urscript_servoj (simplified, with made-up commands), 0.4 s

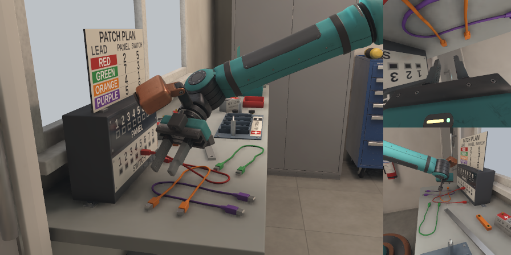R joints 7 -4 117 59 62 -99, 664 93 72, 34 72 -61, -90 43 0, 33. Camera 526 750 349, 11 -95 -27, -99 -11 -2
servoj([0.1267, -0.0625, 2.0400, 1.0213, 1.0851, -1.7324])
rq_move(179)

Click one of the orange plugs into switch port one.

servoj([0.1241, -0.0501, 2.0483, 1.0367, 1.0838, -1.7583])
